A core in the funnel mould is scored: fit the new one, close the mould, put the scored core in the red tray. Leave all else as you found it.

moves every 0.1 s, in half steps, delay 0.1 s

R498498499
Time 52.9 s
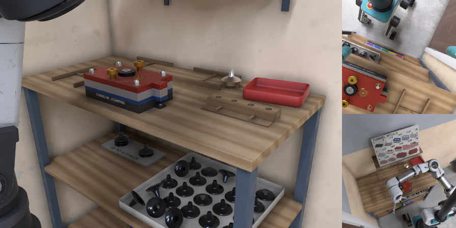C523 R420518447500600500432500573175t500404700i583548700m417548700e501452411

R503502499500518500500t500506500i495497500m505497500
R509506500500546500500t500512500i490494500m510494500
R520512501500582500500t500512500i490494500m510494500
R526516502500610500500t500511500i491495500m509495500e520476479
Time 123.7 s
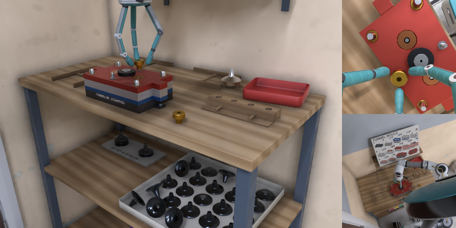C523 R477554472500600500404500527037t500475699i522513700m478513699e508462390

hold
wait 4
R498500499
hold
hold
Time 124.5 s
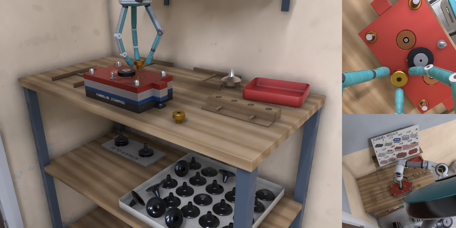C523 R477555471500600500404500527037t500475699i522513700m478513699e508462390

hold
Rt500502500i498498500m502499500
Rt500508500i493495500m507496500
Rt500502499i497498499m502498499
Rt500509498i489494497m511493497
Rt500503500i499500500m502498500
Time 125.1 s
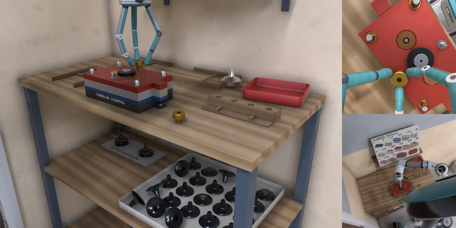C523 R477555471500600500404500527028t500480699i518510699m483510699e508462390

Rt500502501i501501501m498501501
Rt500503499i492496498m507496498
R496498500t500511495i481489492m517490493
R496498500500494500500t500518492i473485488m525486489
R497498501500454500500t500517494i475486489m524487490
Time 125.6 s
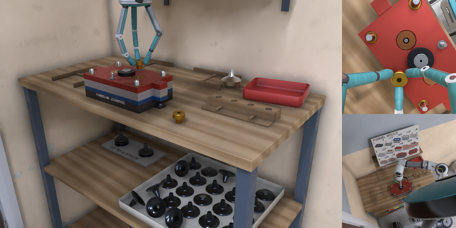C523 R477555471500600500404500526022t500483698i516509699m485508698e508462390

R497496501500410500500e506514497
R497496501500376500500m524489491
R497496501501364498500
R497496501500362500500
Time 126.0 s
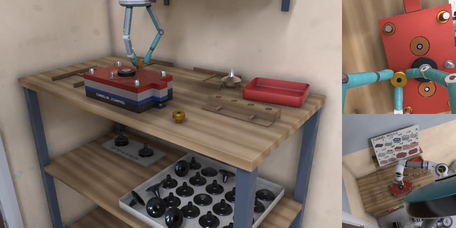C523 R477555471500600500406500465022t500483698i515509699m484508698e509465390

R496496500500362500500
R496496500500362500500e507522499
R496496500501360498500
R496496500501360498500
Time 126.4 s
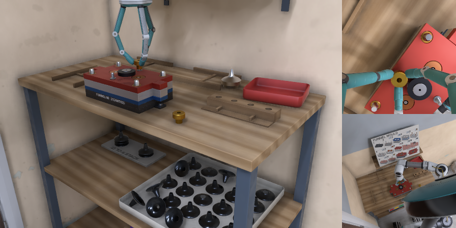C523 R477555471500600500462500407022t500483698i515509699m484508698e510469390

R496496500500360500500
R497496501500360500500
R497496501500362500500i476485490m525490491e507520495
R496496498500362500500
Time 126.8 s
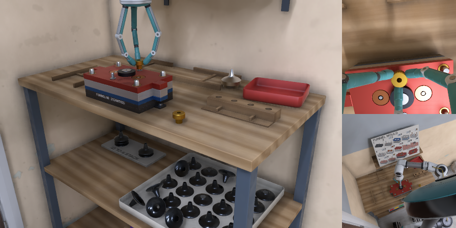C523 R477555471500600500544500410022t500483698i515509699m484508698e512473390

R496496498500362500500
R498496499500360500500e504518500
R498496499500360500500
R497496501500360500500
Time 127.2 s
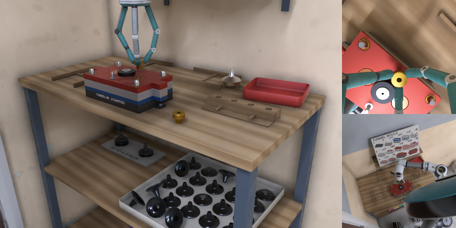C523 R477555471500600500596500472022t500483698i515508699m485508699e512476390

R497496501500360500500e503514499
R497496501500360500500
R497496501500362500500
R497498501500362500500
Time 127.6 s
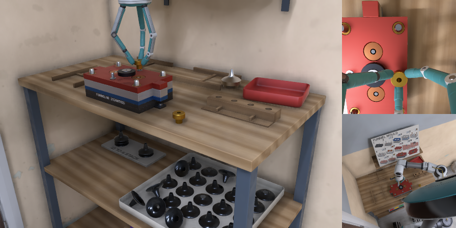C523 R477555471500600500585500552022t500483698i515508699m484508699e512478390

R497496501500362500500
R497496501500360500500e503510499
R497496501500368500500
R497496501500406500500
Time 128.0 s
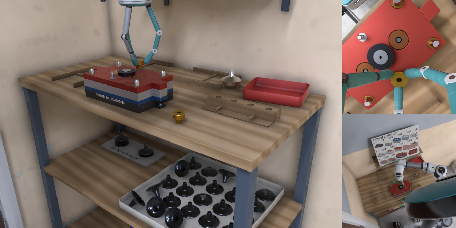C523 R477554471500600500519500598022t500483698i515508699m485508699e513480390

hold
R497496501500484500500
hold
hold
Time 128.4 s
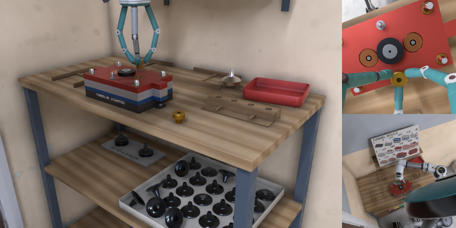C523 R477554471500600500498500600022t500483698i515508699m485508699e513480390

R497496501500512500500t500513496i481489492m519493493
R497498501500530500500t500504499i493496498m506498498
R497498501500566500500t500499500i500501500m499500500
R497498501500600500500t500499500i500501500m498500500
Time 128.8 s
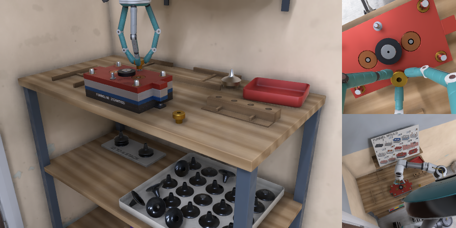C523 R477554471500600500514500599024t500481698i517508699m484509699e513480390

R497498501500622500500t500499500i501501500m498500500e498490499
R497498501500632500500t500499500i501501500m498501500
R496498498500634500500t500497500i503502500m498501500
R496498500500636500500i502502500
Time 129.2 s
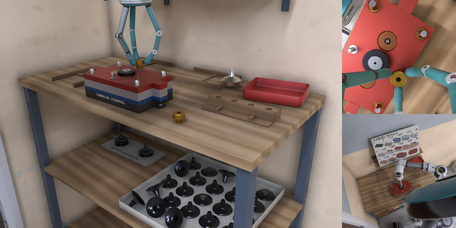C523 R477554471500600500578500562029t500479698i519510699m482510699e513478390

R497498501500636500500i503502500m498502500e499488497
R497498501500634500500t500499500i502502500m498502500
R498498499500634500500t500498501m498502500
R496498498500634500500
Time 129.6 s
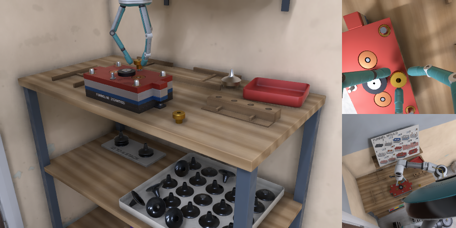C523 R477554471500600500599500486035t500476699i521512699m479512699e512476390

R496498498500636500500e498482495
R496498500500636500500t500499500
R497496501500636500500
R497498501500634500500
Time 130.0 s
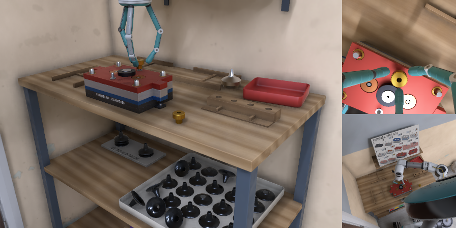C523 R477554471500600500558500418037t500475699i522512699m479513699e512473390

R497496501500634500500
R498498499500634500500e496482500
R496498498500636500500
R498498499500636500500
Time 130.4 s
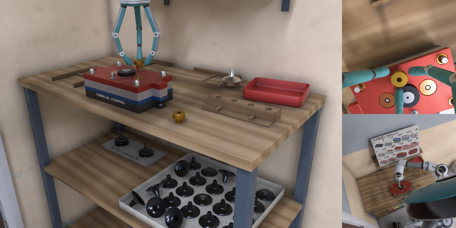C523 R477554471500600501481501402037t500474699i522512699m479513699e511470389

R497498501500636500500
R497498501498634499500
R497498501500634500500e492478502
R497496501500634500500
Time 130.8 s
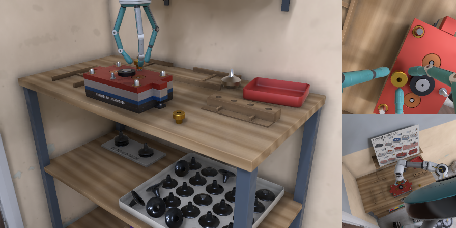C523 R477554472500600500416500446037t500474699i522512699m479513699e510466390

R498498499500636500500
R497498501500636500500
R497498501500636500500
R496498500500628500500e490478502
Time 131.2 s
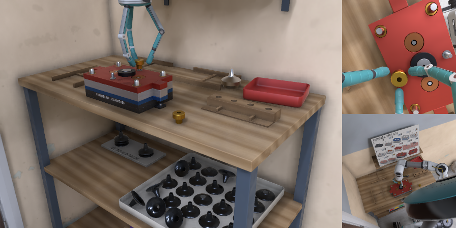C523 R477555471500600500403500524037t500474699i522512699m479513699e508462390

R496496498500590500500
hold
hold
hold
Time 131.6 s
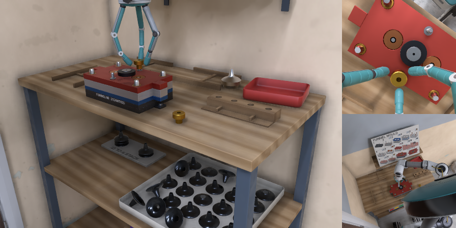C523 R477554471500600500420500560037t500474699i522512699m479513699e507460390

R497498501
Rt500502500i498499500m501499500
Rt500508500i493496500m506496500
Rt500501500i499500500m500499500
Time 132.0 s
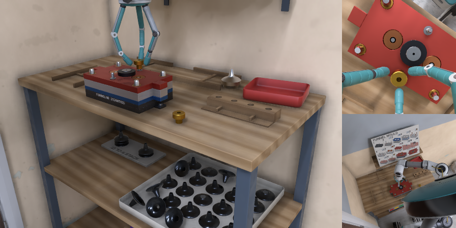C523 R477554471500600500420500560032t500478699i519511699m480511699e507460390

Rt500506499i492496498m508495498
Rt500513496i483490494m517490494
Rt500521493i474485490m526485490
R498498499500494500500t500513496i483490494m516491495
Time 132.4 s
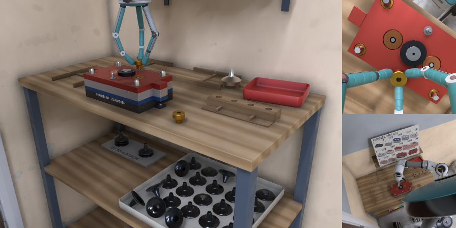C523 R477554471500600500420500560022t500482698i515509698m485508698e507460390

R498498499500456500500
R498498499500410500500
R497498501500378500500i484488493m517491493
R497498501500366500500e508522502
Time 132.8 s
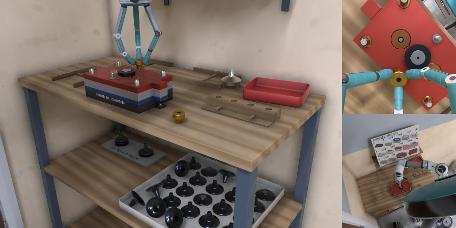C523 R477554471500600500402500522022t500482698i514510698m485508698e508463390

R497498501501364498500
R498496499501362498500t500515495i481487492m519491493
R498498499501362498500t500516495i479486491m521490492
R497498501500362500500t500517494i478485490m523489491
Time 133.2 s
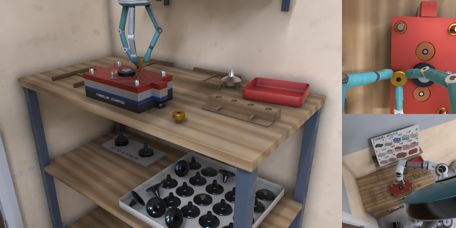C523 R477554471500600500417500444022t500482698i515510698m485508698e510466390

R497496501501362498500t500518494i477484490m524488490
R497496501501362498500
R498496499501362498500t500517494e506516497
R497496501500362500500
